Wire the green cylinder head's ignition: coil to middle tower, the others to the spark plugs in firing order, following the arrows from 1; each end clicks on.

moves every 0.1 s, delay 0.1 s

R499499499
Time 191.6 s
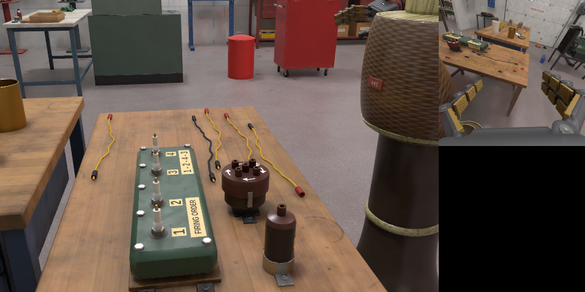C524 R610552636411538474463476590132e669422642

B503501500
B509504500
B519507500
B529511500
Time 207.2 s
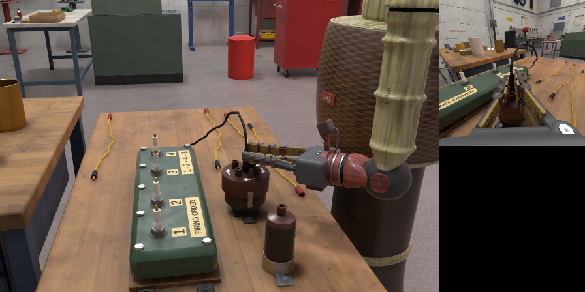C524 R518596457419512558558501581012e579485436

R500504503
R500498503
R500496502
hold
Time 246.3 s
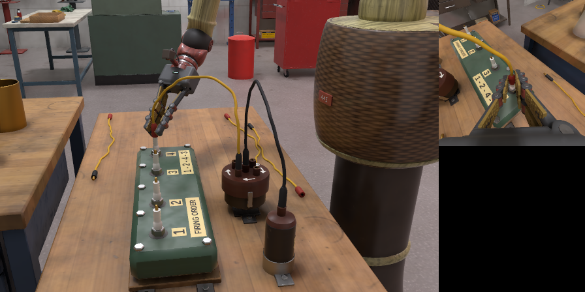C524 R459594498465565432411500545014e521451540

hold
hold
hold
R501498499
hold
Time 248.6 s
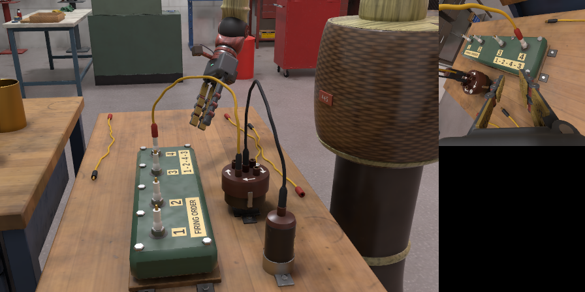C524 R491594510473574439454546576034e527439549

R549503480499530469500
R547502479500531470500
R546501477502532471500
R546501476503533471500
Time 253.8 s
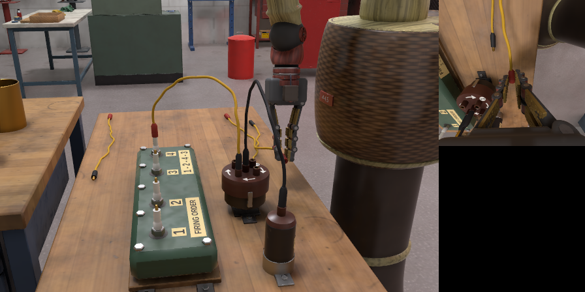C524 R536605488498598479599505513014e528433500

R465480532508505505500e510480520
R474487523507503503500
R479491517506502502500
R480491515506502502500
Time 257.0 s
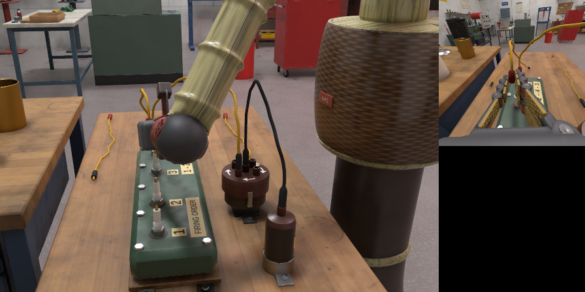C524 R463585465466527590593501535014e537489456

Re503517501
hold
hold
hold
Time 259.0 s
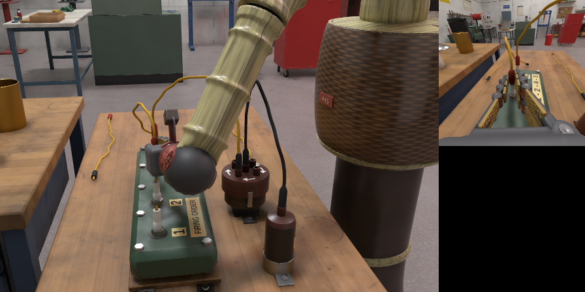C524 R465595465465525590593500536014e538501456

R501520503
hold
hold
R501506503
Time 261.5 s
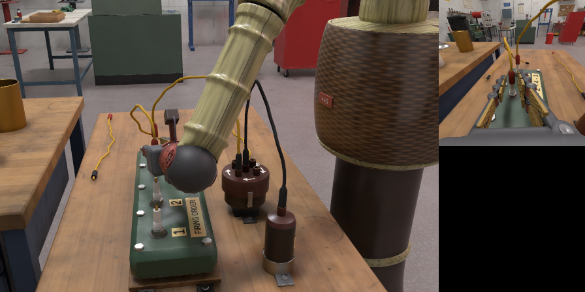C524 R465595466465527590593500536027e539499456

R510472476500497499500
R509461479499493497504
R503453494499489494500
R496451513499486492500
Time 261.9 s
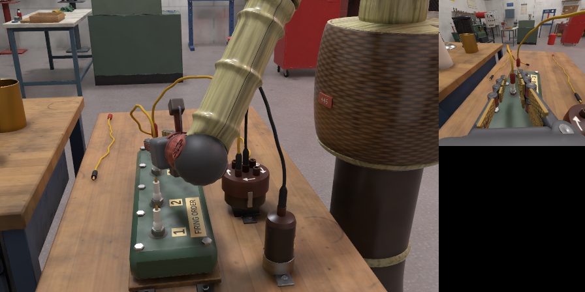C524 R468586457461528588591499541027e543490452

R491453527499484491500
R487456535500483490500
R486460539501482488500
R485464543502479486500
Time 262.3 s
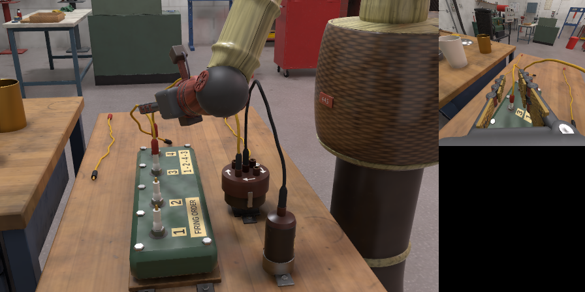C524 R464567465446534577579489561031e546461461

R485467547503477484500
R487477556504475482500
R489489561504473480500
R495506564505471478500
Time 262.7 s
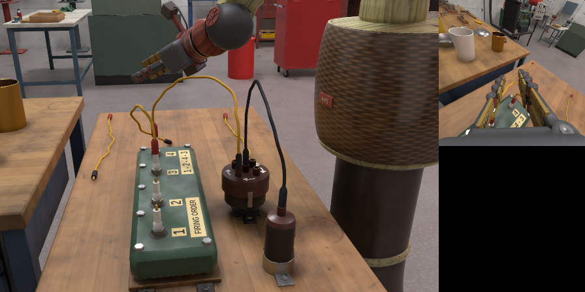C524 R457555484432545558550471581031e550435481

R500520562505469476500
R504531558505468474500
R506535555505468474500
R507539553504468473500
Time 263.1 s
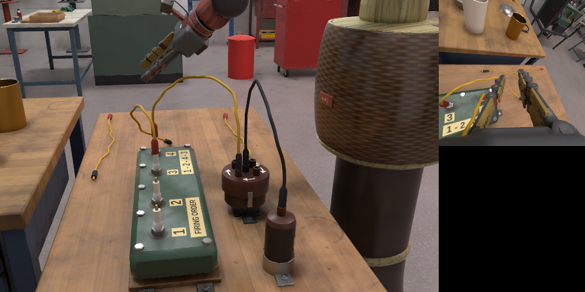C524 R456562510431565531499456590031e550424506

R508541553503469473500
R507542551501470473500
R507543550500471473500
R507545548499473474500
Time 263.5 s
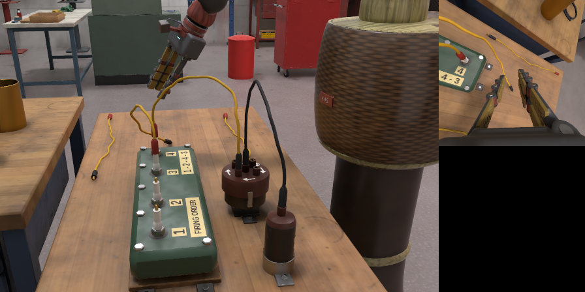C524 R458579531452587508445463575031e542427527

R508548547499474475500
R508549542498477478500
R508547536498481481500
R506535522498488488500
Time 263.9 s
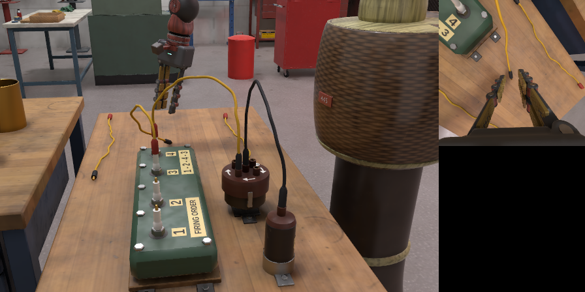C524 R460601551487599494412491547031e516441548

R503520508499494494500
R503509501500497497500
R501502499
hold
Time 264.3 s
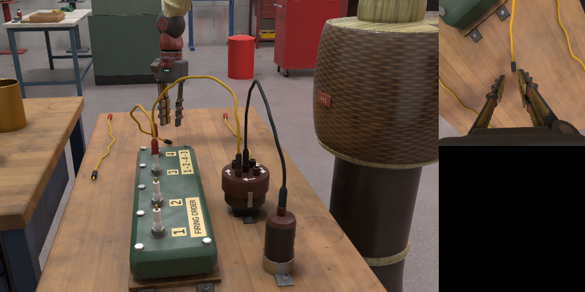C524 R461609556497600491408501539031e513448551

hold
hold
hold
R501498498
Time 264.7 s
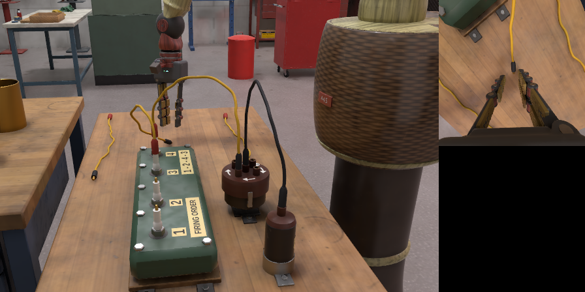C524 R461609556497600492408500539031e513448551

hold
Re515513493
Re516513494
R501498499
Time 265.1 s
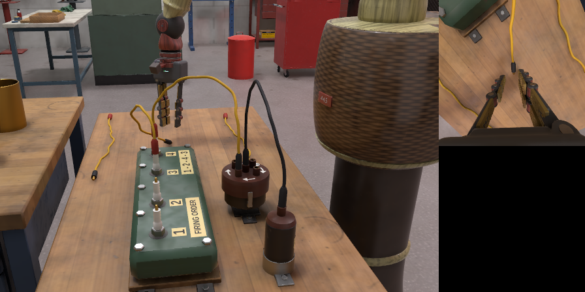C524 R461609555497600492408500539031e513448550

hold
R500500497
R497505492498499501500
R494512488496499502500
R493519488494499503500
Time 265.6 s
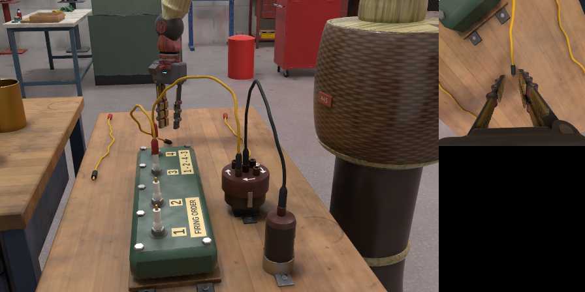C524 R460611553496599490408500538031e513449550

R494521490495499503500
R497519494497500502500
R500515496
R502510498
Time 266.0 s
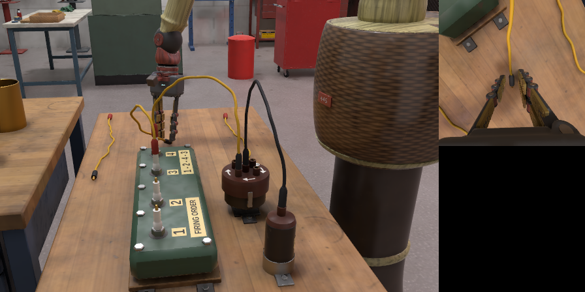C524 R457620550494599484407500538031e510458550

R501504499
hold
R501499500
hold
hold
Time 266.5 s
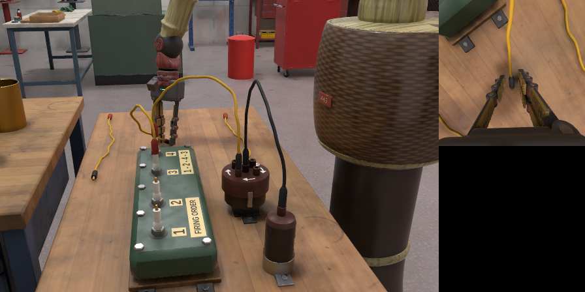C524 R457622550493599484407500538031e510461551

R501498499500500500469
hold
hold
hold
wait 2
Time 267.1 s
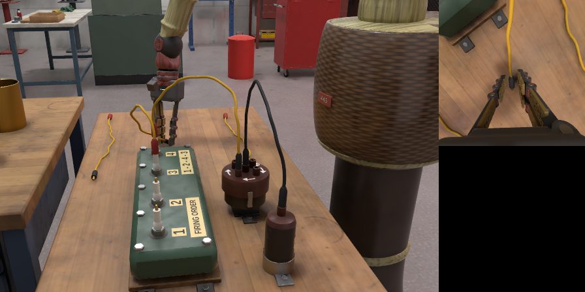C524 R457622549494599484407500538023e510461550

hold
hold
hold
hold
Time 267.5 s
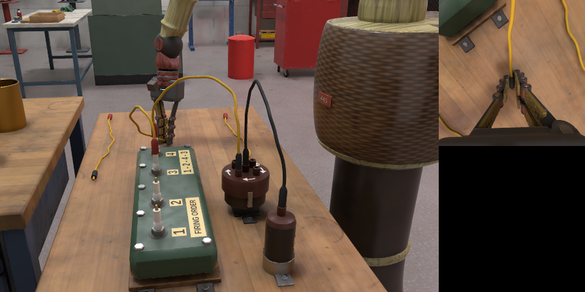C524 R457622549494599484407500538012e510461550

hold
hold
hold
hold
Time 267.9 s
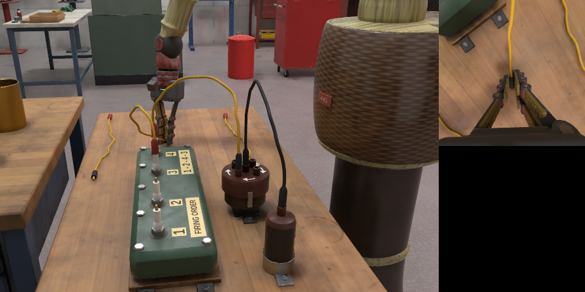C524 R457622549494599484407500538012e510461550

hold
hold
R502488499500499500500
R502476498499498500500
R502461495497496498500
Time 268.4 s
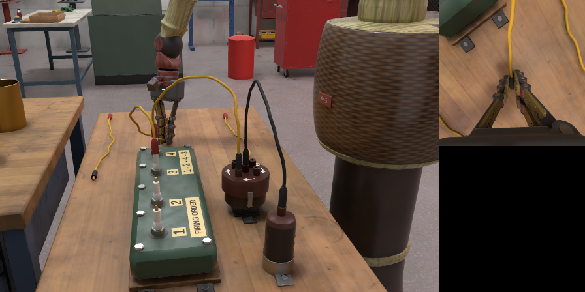C524 R457621549494599484407500537011e510460550

R504452491495494496500
R506443486493492495500
R509440481491490494500
R512439475488488493500
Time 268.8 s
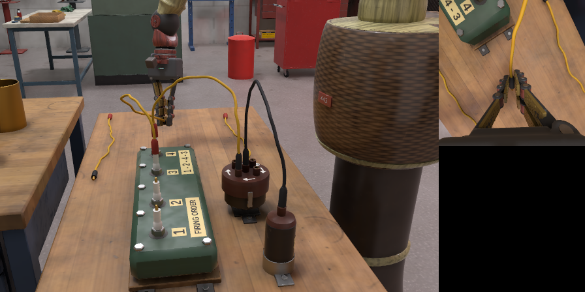C524 R458603546499598478405505530011e514446550

R516441471486487493500
R521446466484487493500
R526451462483487494500
R533459458481487494500
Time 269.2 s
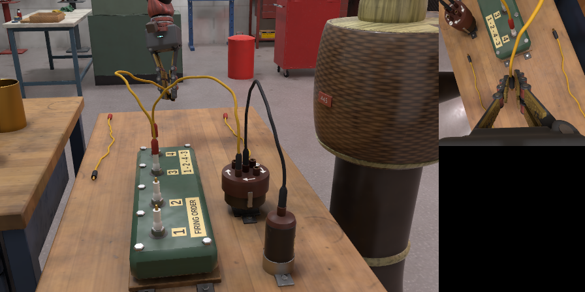C524 R464580535512592463402517512011e520433548

R538467455479488495500
R542479451477489497500
R543489449476490499500
R542502448476492500500
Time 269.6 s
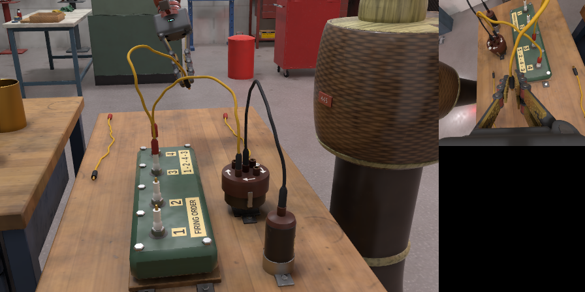C524 R480566515526576440403522487011e523428545

R539511448476493501500
R536520447477495502500
R532524447478497503500
R529528448480499503500
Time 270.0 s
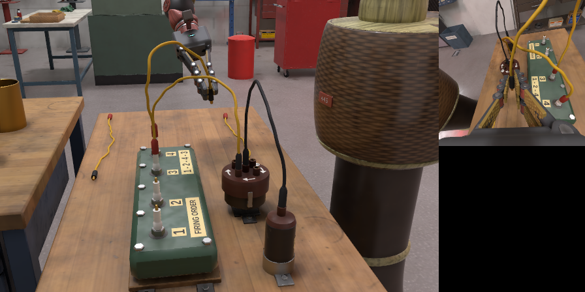C524 R494571496531557424405515473011e519437543

R526529449481500504500
R523527453485501504500
R518522459489501504500
R513514470494501502500
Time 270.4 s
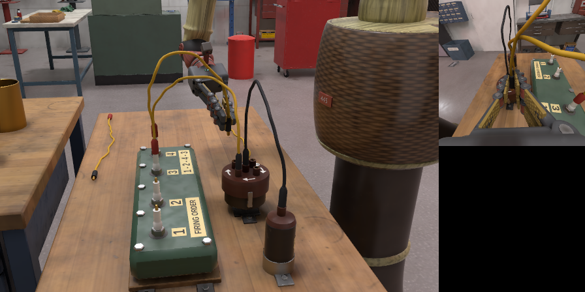C524 R504583476530537412405503469011e512456535

R509509479497501501500
R505504489
hold
hold
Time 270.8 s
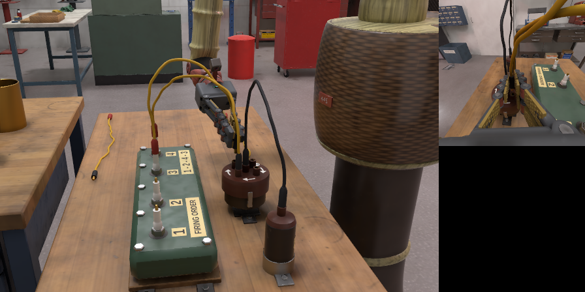C524 R507587466529532410405500470011e511463530

hold
hold
hold
hold
R501504500
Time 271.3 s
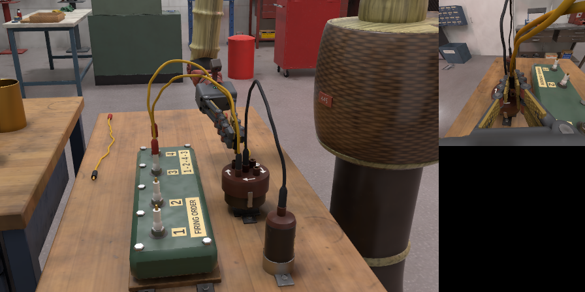C524 R507587466528532410405500470011e511463529

R500509500
R500510500
R501507500
R502506500
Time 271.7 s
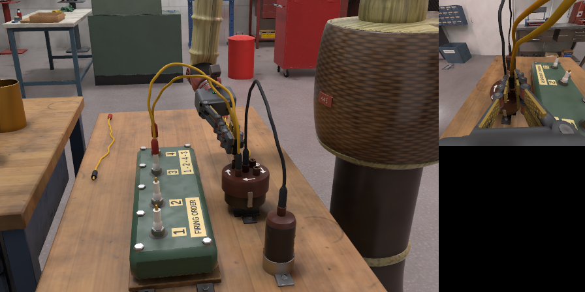C524 R507591466529532410405500470011e510466529

R502507500
R501512500
R501515500
R501513500
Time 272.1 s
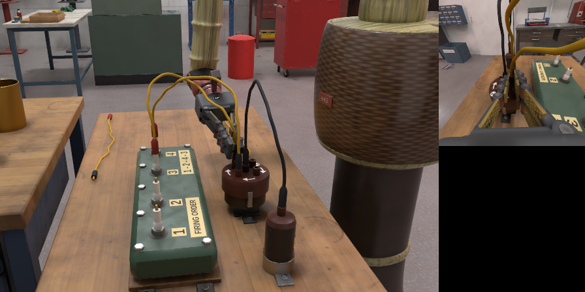C524 R507594466529531410405499470011e510469530

hold
hold
hold
R501503499
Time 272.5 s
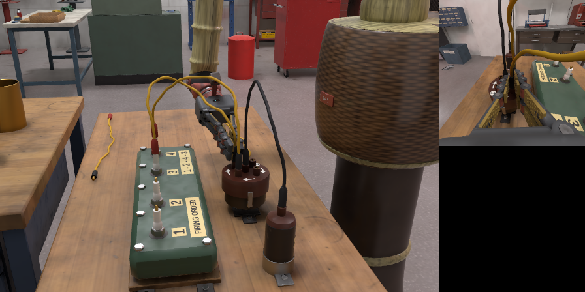C524 R507595467529530409405499470011e509472530

R502498499
R502497500
hold
hold
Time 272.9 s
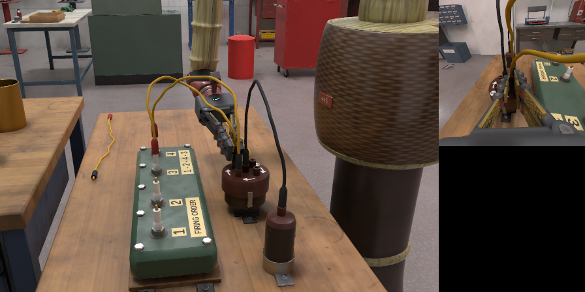C524 R507595466529532410405500470011e510470529

R502497500500500501510
R501497500500500500508
hold
hold
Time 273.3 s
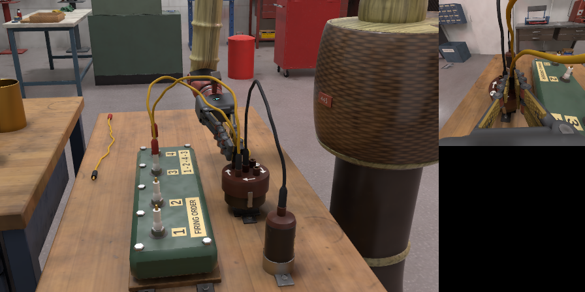C524 R507595466528533410405500470012e510469529

hold
hold
hold
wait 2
R502499501
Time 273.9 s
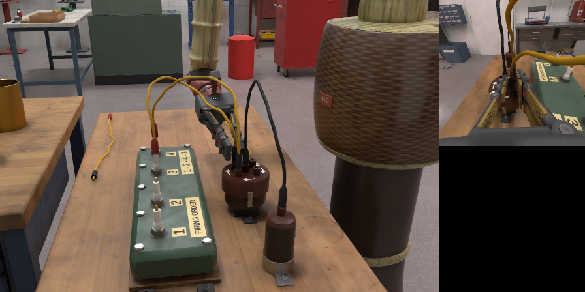C524 R507594466529532410405500470020e510469529

hold
hold
R501499500
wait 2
R499495509
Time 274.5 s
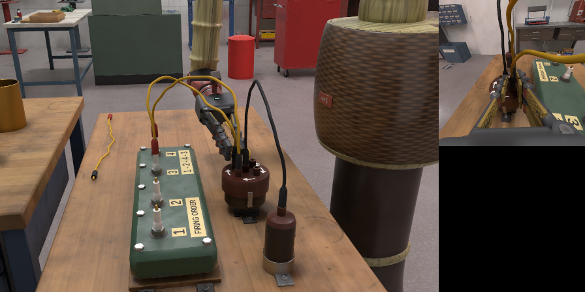C524 R507595467529532410405500470020e510470530

R495490520500499501500
R490483534503493503500
R487479542507485505511
R485477545512475509500
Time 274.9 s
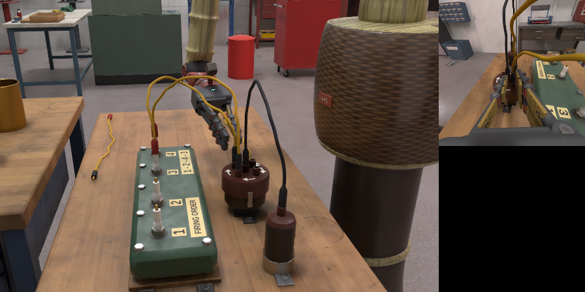C524 R504590476533536413407498464020e510466535

R486477544515467512500
R487477541516462515500
R490479537514460517500
R495480534511459518500
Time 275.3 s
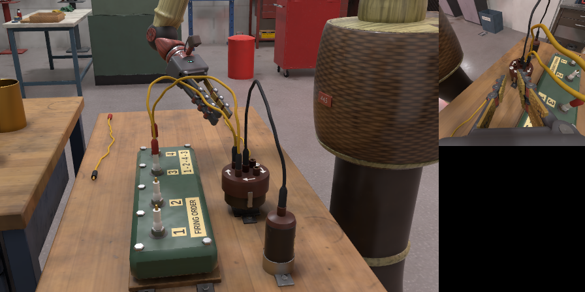C524 R498581496559561448438494422031e512448531

R499481533508459518500
R506483532505459518500
R514486529503459518500
R525491522501459518500
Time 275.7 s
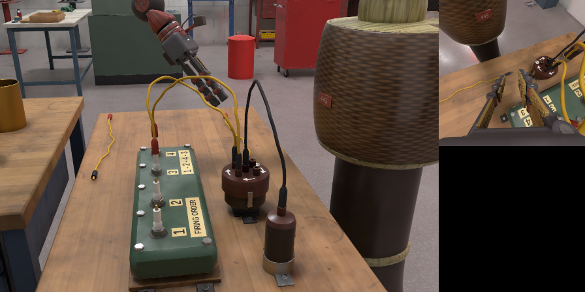C524 R499575509559580488491491401031e520433522

R533496514498459518500
R538503506496459517500
R538508501494459516500
R534516496491459515500
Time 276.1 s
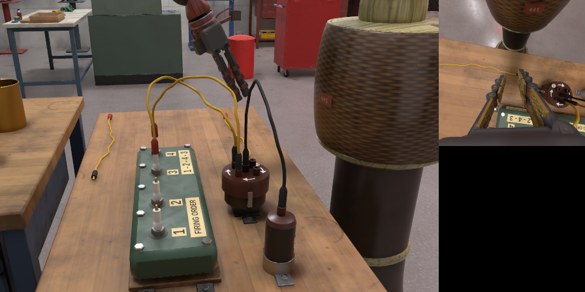C524 R511575513540591510542491410031e532421516

R527522492489460514500
R520528488487461513500
R514531487486462511500
R508527490488469508500
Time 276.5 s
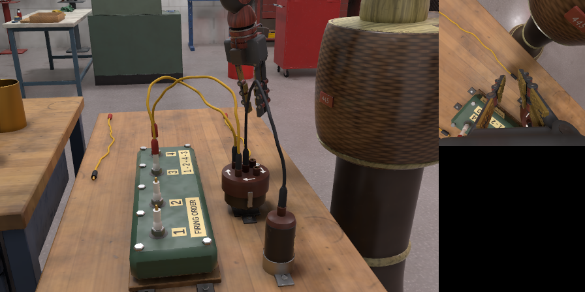C524 R522585508515598510585493449031e542417511

R504521493490478505500
R502517494491483504500
R503517495492483504500
R503518496492482504500
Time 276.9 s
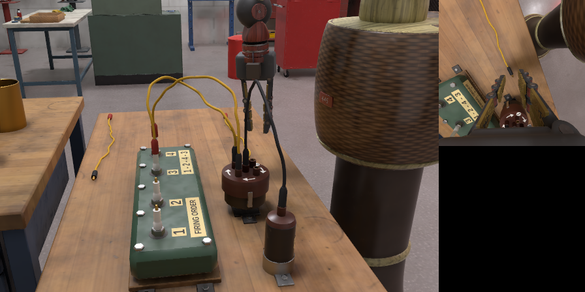C524 R523595505506600500598495480031e539422510

R502521495490482504500
R503523494489482503500
R502522495490483503500
R500519496492485502500e507526510
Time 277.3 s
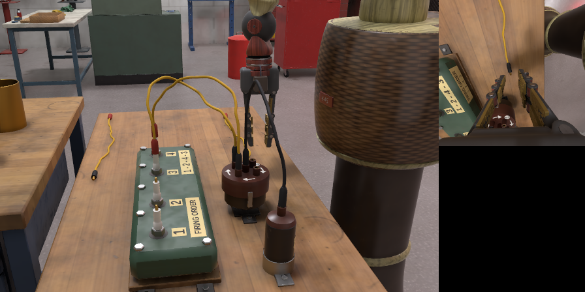C524 R524604503502599489600498505031e550434516

R499513498495490501500
R499506499
hold
hold
